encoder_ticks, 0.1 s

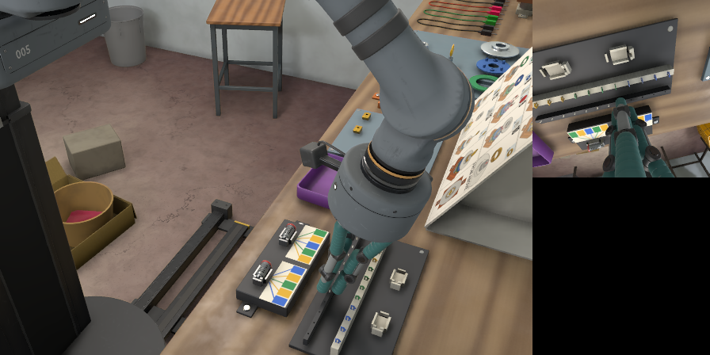R joints 6 -5 73 63 -19 69 -50, 610 -23 840, -26 0 -96, 48 -87 -13, 8. Torso joints 841. Camera 760 -522 1391, -35 72 -60, 90 43 -1
2116,1990,2878,2767,1827,2839,1481,8,841

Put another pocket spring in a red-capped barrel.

2113,1992,2898,2734,1825,2847,1479,9,841
